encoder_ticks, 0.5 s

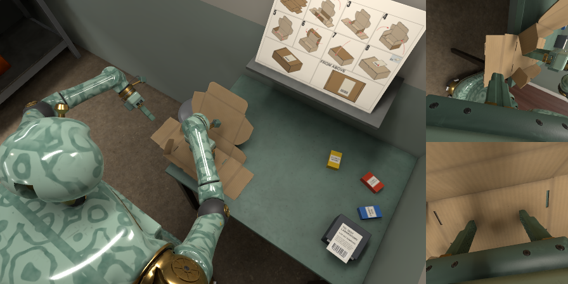R joints 52 -9 -47 72 65 -128 95, 512 38 642, 1 0 -100, -1 -100 0, 80. L joints 48 56 -44 81 137 -88 17, 508 290 689, -4 -73 -68, -17 -66 73, 0. Torso joints 176. Base. Camera 195 -341 1669, 33 32 -89, 58 -81 -8
2637,1945,1517,2867,2791,592,3129,80,2590,2684,1552,2966,3603,1044,2247,0,176,0,0,2048

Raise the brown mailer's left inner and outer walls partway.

2631,1952,1510,2862,2782,624,3107,80,2570,2562,1531,2779,3553,1079,2192,0,175,0,0,2048
